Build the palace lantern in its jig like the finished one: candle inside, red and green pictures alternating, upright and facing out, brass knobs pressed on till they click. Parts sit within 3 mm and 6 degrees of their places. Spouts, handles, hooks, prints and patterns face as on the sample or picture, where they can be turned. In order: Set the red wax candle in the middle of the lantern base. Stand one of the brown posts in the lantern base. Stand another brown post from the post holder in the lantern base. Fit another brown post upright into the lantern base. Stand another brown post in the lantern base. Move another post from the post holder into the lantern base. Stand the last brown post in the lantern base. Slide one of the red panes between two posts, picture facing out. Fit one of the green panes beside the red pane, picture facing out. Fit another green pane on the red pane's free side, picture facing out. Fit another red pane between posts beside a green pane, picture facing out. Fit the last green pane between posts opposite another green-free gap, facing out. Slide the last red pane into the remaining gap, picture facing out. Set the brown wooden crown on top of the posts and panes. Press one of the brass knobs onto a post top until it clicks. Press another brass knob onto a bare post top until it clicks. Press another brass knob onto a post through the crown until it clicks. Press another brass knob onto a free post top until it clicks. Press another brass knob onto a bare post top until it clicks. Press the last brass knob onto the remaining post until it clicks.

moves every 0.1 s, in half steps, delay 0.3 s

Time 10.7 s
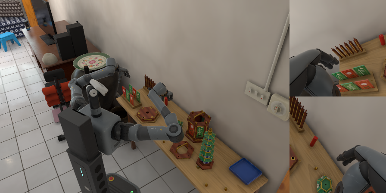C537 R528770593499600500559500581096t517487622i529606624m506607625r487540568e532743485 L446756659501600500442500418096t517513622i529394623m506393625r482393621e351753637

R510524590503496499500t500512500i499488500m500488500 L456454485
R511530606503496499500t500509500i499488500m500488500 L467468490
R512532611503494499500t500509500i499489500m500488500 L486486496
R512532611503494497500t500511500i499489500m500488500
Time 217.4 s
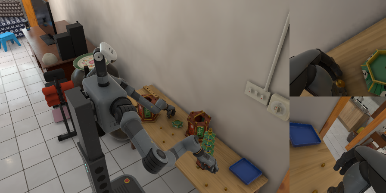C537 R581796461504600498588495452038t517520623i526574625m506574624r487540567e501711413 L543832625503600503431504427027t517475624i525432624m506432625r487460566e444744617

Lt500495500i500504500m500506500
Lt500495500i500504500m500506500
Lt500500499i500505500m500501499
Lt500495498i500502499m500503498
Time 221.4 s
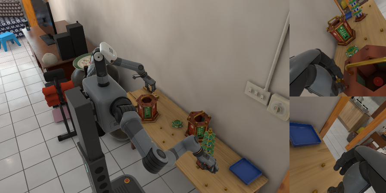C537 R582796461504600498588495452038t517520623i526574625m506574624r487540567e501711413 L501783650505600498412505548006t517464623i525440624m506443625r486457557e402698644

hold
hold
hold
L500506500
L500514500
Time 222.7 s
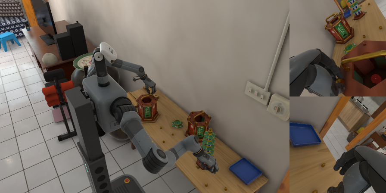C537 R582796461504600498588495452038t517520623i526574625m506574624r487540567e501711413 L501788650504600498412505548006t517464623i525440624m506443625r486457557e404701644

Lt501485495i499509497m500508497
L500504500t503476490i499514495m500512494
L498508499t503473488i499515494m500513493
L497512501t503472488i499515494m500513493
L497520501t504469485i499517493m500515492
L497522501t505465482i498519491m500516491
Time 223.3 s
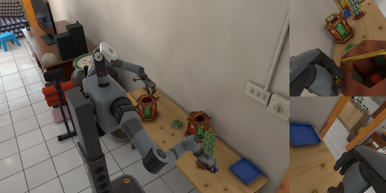C537 R581796461504600498588495452038t517520623i526574625m506574624r487540567e501711413 L501789650504600498412505548006t517464623i525440624m506444625r486457557e404701644

L497524501t506462479i498521490m500518490
L497524501i498521491
L496524500t506462479i498519492
hold
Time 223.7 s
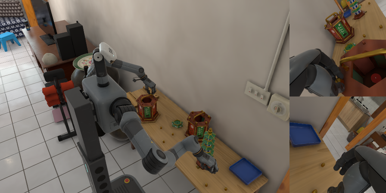C537 R581796461505600498588495452038t517520623i526574625m506574624r487540567e501711413 L501789650505600498412505548004t517463623i525441624m506444624r486457557e404702644

hold
L496526500
L496530500
hold
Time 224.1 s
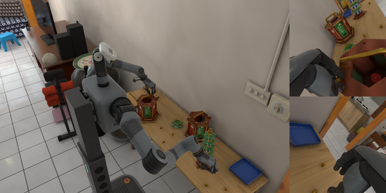C537 R581796461505600498588495452038t517520623i526574625m506574624r487540567e501711413 L501790651505600499412505548004t517463623i525440624m506444624r486457557e404702644

hold
hold
L496514500t502480492i499510496m500510495
L496502500t500501500i500501500m500501500
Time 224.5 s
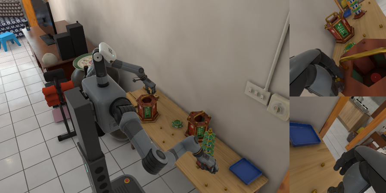C537 R581796461505600499588495452038t517520623i526574625m506574624r487540567e501711413 L501790651505600499412505548003t517462622i525440624m506444624r486457557e404703644

L498496499i500499500m500499500
L499490497t500501500i500499500m500498500
L499482497t500500499i500498500m500498500
L500476496t500501500i500498500m500498500
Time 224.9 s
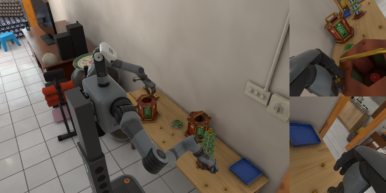C537 R582796461504600498588495452038t517520623i526574625m506574624r487540567e501711413 L501789651504600498412505548007t517464623i525439624m506444624r486457557e403702644

L502478496t500503500i500497500m500497500
L501486498m500497500
L500494500m500497500r500501502
Lt500502500i500501500r500501505
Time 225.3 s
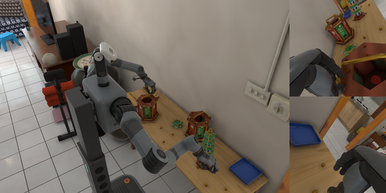C537 R581796461504600498588495452038t517520623i526574625m506574624r487540567e501711413 L501786650504600498412505548011t517466623i525436625m506441624r486457557e402700644

Li500502500m500498500r500502506
R500500500 Lr500501506
Lt500499501i500502500m500503500r500501506
Lt500497501i500505500m500505500
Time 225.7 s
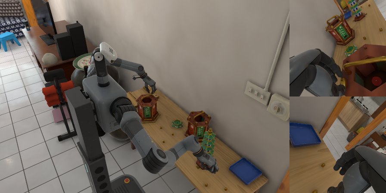C537 R582796461504600498588495452038t517520623i526574625m506574624r487540567e501711413 L501784650504600498412505548016t517469623i525435625m506437624r487458560e402699644

hold
L500500500t500495500i500505500m500505500
Lt500495500i500505500m500505500
Lt500495500i500505500m500505500
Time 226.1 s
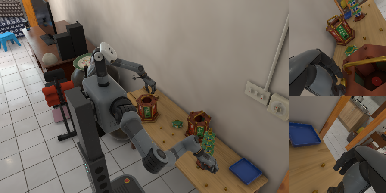C537 R582796461504600498588495452038t517520623i526574625m506574624r487540567e501711413 L501784650504600498412505548012t517468624i525439625m506440624r487460567e402699644

Lt500495500i499506500m500505500
Lt500495500i500500499
Lt500496498i500502499m500501499r500500499
Lt500495498i500502499m500501499r500500498
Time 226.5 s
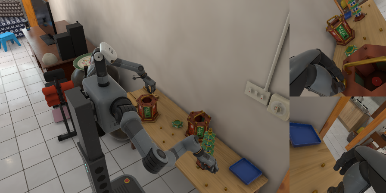C537 R582796461504600498588495452038t517520623i526574625m506574624r487540567e501711413 L501784650504600498412505548000t517462624i524444625m506446625r487460567e402699644

Lt501493497i499506499m500504498r500500497
Lt500497500i500504500m500502500r500500497
Lr500500497
Li500503499r500499498
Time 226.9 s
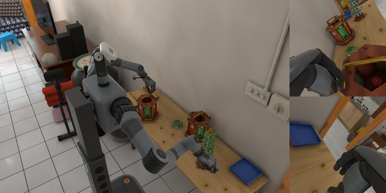C537 R582796461504600498588495452038t517520623i526574625m506574624r487540567e501711413 L501784650504600498412505548000t517458623i524446625m506448624r487460566e402699644

Lr500499498
hold
L499502502
hold
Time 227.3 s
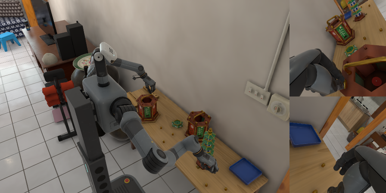C537 R582796461504600498588495452038t517520623i526574625m506574624r487540567e501711413 L501784650504600498412505548000t517459624i524447625m506449624r487459562e402699644

hold
hold
hold
L500506500
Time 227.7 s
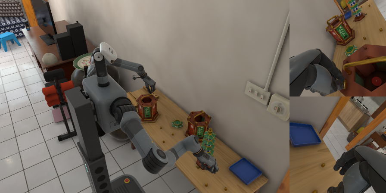C537 R582796461504600498588495452038t517520623i526574625m506574624r487540567e501711413 L501784650504600498412505548000t517458624i524447625m506449624r487459561e402699644

L499510502
L499516502
L497522503e506506501
L496528505e506502501
L494532504t501494498i500504499m500503499e504508500
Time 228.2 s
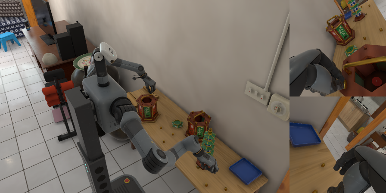C537 R581796461504600498588495452038t517520623i526574625m506574624r487540567e501711413 L501785650504600498412505548000t517459624i524447625m506449624r487459561e402700644

L494534504r500500501
L493538506
hold
hold
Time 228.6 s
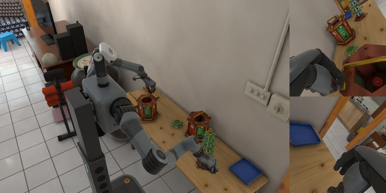C537 R581796460505600499588495452038t517520623i526574625m506574624r487540567e501711413 L502785650506600498412506548000t516459624i524447625m506449624r487459561e403700644

L490540507
L490542507
L490544507
hold
hold
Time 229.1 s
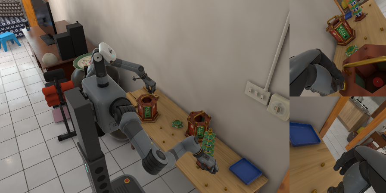C537 R581796460505600499588495452038t517520623i526574625m506574624r487540567e501711413 L502785650506600498412506548000t516459624i524448625m506450624r487459562e403700644

L490546507
L490548507
hold
hold
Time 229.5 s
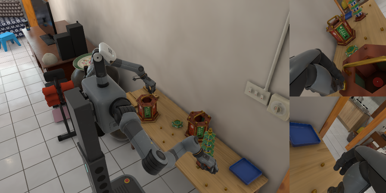C537 R581796460505600499588495452038t517520623i526574625m506574624r487540567e501711413 L502786650506600498412506548000t516459624i524448625m506450624r487459562e403700644

hold
hold
hold
hold
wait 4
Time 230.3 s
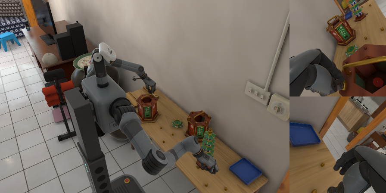C537 R581796460505600499588495452038t517520623i526574625m506574624r487540567e501711413 L502786649506600498412506548000t516459624i524448625m506450624r487459562e403701644

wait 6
L490546507
L490542507
L491538505
L493536506
L494532504
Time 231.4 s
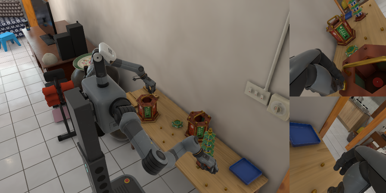C537 R581796460505600499588495452038t517520623i526574625m506574624r487540567e501711413 L502786649506600498412506548000t516459624i524448625m506450624r487459562e403700644

L494528504
L496526505
L497522503
L497520503
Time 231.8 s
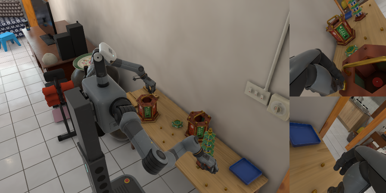C537 R581796461505600499588495452038t517520623i526574625m506574624r487540567e501711413 L502785649506600498412506548000t516458624i524447625m506450624r487459562e403700644

L497516501
hold
hold
L498512504
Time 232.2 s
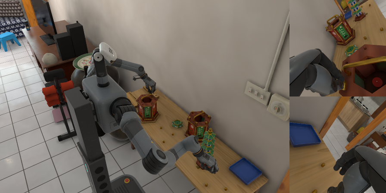C537 R581796461505600498588495452038t517520623i526574625m506574624r487540567e501711413 L502785650505600498412505548000t516458624i524448625m506450624r487459562e403700644

L498510504
L499508506
L499506506
L499506506
L501506507t501493497i500505498
L500504509t501492497m500503498
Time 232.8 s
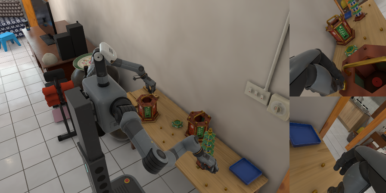C537 R581796461504600498588495452038t517520623i526574625m506574624r487540567e501711413 L502785650504600498412505548000t516458624i524447625m506450624r487459562e403700644

Lt502488496i499508497m500505497r500500499
L499506506t501493498i500505498m500503498
Lt501494498m500502499
hold
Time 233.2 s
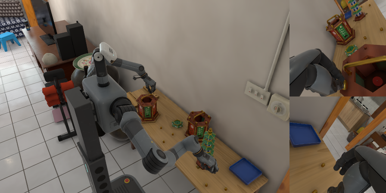C537 R581796461504600498588495452038t517520623i526574625m506574624r487540567e501711413 L502785650504600498412505548000t516458623i524448625m506450624r487459562e403700644

Lr500500501
hold
L498506504
L499504506
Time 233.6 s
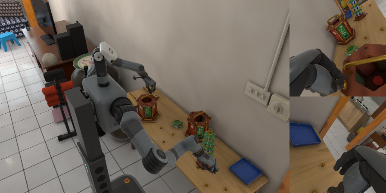C537 R581796461504600498588495452038t517520623i526574625m506574624r487540567e501711413 L502785651504600498412505548000t516458623i524448625m506450624r487459561e403700644

L499504508
L499506508
L497506507
L497506507i500504499
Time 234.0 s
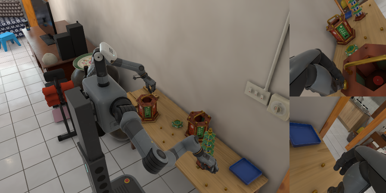C537 R582796461504600498588495452038t517520623i526574625m506574624r487540567e501711413 L502785651504600498412505548000t516458623i524448625m506450624r487459562e403700644

L497506507
L500506504
L500504504
Lt501497499i500503499m500501500
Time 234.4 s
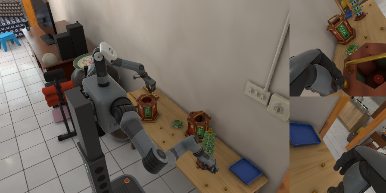C537 R582796461504600498588495452038t517520623i526574625m506574624r487540567e501711413 L502785653504600498412505548000t516458623i524448625m506450624r487459562e403700644

L499504502r500500499
Lt501496499
hold
hold
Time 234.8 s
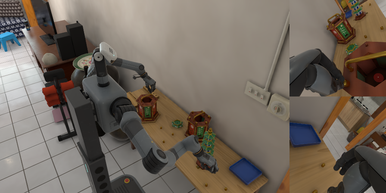C537 R582796461504600498588495452038t517520623i526574625m506574624r487540567e501711413 L502785653504600498412505548000t516458623i524447625m506450624r487459562e404700644

hold
hold
Lt500496499
hold
hold
Lt501497499
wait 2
L499500502i500502499m500501499
L499496502t500502500i500497500m500496500r500500501
L500496496t500510500i501490500m500488500r500501504
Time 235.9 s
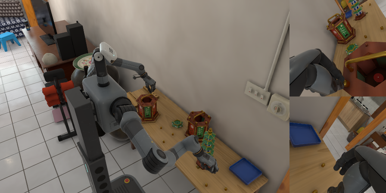C537 R582796461504600498588495452038t517520623i526574625m506574624r487540567e501711413 L502785653504600498412505548000t517459624i524448625m506450625r487459561e404700644

L500496489t500515500i501488499m500484500r500501505
L499496488i501489500
L500498491r500500502
hold
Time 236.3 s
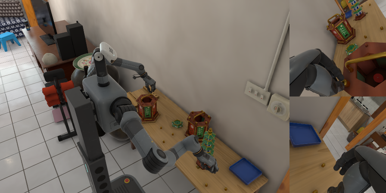C537 R582796461504600498588495452038t517520623i526574625m506574624r487540567e501711413 L501785652504600498412505548005t517464624i524442625m506442624r487459564e403700644

hold
hold
hold
hold
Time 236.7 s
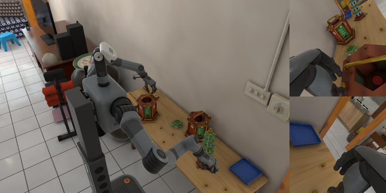C537 R582796461504600498588495452038t517520623i526574625m506574624r487540567e501711413 L501784651504600498412505548024t517473623i525433625m506433624r487460567e403699644

hold
hold
L498500499
hold
L500498500
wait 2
L500504500
L500510500
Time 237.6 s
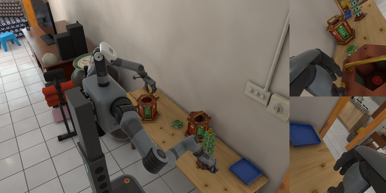C537 R582796461504600498588495452038t517520623i526574625m506574624r487540567e501711413 L501784651504600498412505548024t516474623i525433625m506433624r487460567e402699644

L500516500
L501518498
L501516498
L500512500
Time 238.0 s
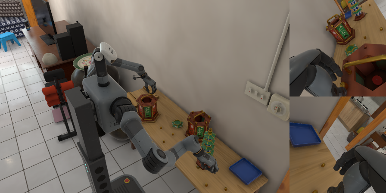C537 R582796461504600498588495452038t517520623i526574625m506574624r487540567e501711413 L501785651504600498412505548024t516474623i525433625m506433624r487460567e403700644

hold
hold
hold
Lt500495500i499506500m500505500
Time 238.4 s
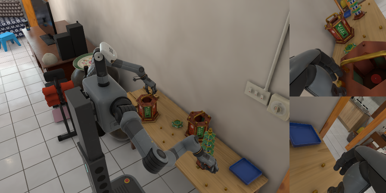C537 R582796461504600498588495452038t517520623i526574625m506574624r487540567e501711413 L502788651504600498412505548024t516474623i525433625m506433624r487460567e404702644

hold
Lt500495500i499506500m500505500
Lt500496500i499506500m500505500
Lt500496500i499506500m500505500
Lt500501500m500505500
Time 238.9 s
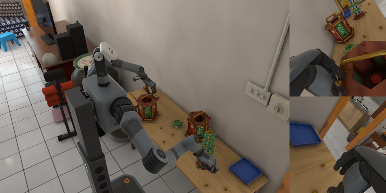C537 R582796461504600498588495452038t517520623i526574625m506574624r487540567e501711413 L502788651504600498412505548016t517470624i525438625m506437624r487460567e404702644

Li500501499m500505500
Lm500505500
Lm500503500
Lt501491498i499506499m500502499r500500499
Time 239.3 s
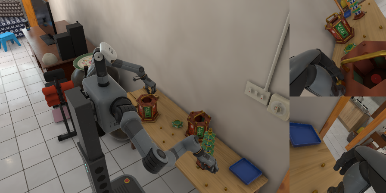C537 R582796461504600498588495452038t517520623i526574625m506574624r487540567e501711413 L502788651504600498412505548010t516469624i524443626m506443625r487460567e404702644

Lt501485496i499509498m500504497r500500497
hold
Lt502485496i499509497m500505497r500500497
Lr500500497
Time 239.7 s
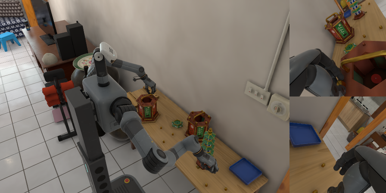C537 R582796461504600498588495452038t517520623i526574625m506574624r487540567e501711413 L502788651504600498412505548008t517469624i524443625m506445625r487460566e404702644

Lr500500497
Lt502485495m500506497r500500497
Li499510496r500500497
L500502500t503476491i499514494m500510495
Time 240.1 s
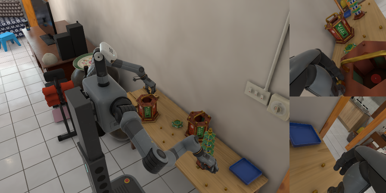C537 R582796461504600498588495452038t517520623i526574625m506574624r487540567e501711413 L502788651504600498412505548007t516468623i524444625m506445624r487460563e404702644

L500504500t505467485i498519491m500514492r500499498
L498510499t505466484i498520491m500515491
L498516499t506464482i498522490m500516491r500499499
L497520501t507461480i498524489m500518490r500499499
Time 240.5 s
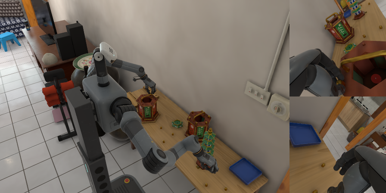C537 R582796461504600498588495452038t517520623i526574625m506574624r487540567e501711413 L502789651504600498412505548006t516467623i524444625m506446624r487460559e404702644

L497522501r500499499
L497524501i498524488r500499499
hold
hold
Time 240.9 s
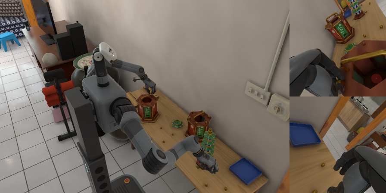C537 R581796461505600498588495452038t517520623i526574625m506574624r487540567e501711413 L502789651505600498412505548004t515466623i524444625m506446624r487458557e404702644

L496528500
L495530502
L495530502
hold
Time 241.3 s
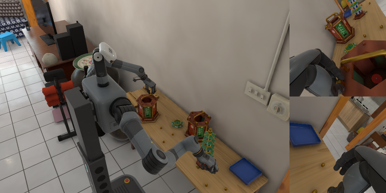C537 R581796461505600498588495452038t517520623i526574625m506574624r487540567e501711413 L502789651505600499412505548004t515466623i524444625m506446624r486457557e404703644

hold
L495516502t503479492i499512495m500509495e500498500
L495504502t499500500i500501500m500501500e497488501
L497502501t500501500i500499500m500499500
L499500502t500501500i500499500m500499500
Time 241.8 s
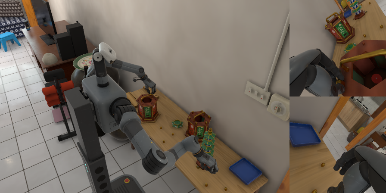C537 R581796461505600499588495452038t517520623i526574625m506574624r487540567e501711413 L502789651506600499412506548004t515466623i524444625m506446624r486457557e404703644

L497484501t500501500i500498500m500498500
L504466495t500502500i500498500m500498500
L535458481500492500500t501507500i501490499m500490500r500501504
L568464461500484500500i501490499m500488500r500501505
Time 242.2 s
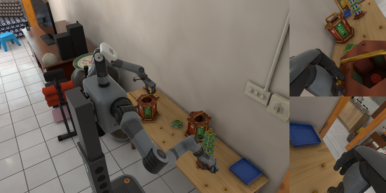C537 R582796461504600498588495452038t517520623i526574625m506574624r487540567e501711413 L502789651504600498412505548009t515469623i524443625m506445624r486457557e404701644

L584478439500478500500t501504500r500501505
L583494423502474501500t501501500r500501505
L568500403502472501500r500501505
L546500389501474498500r500501504
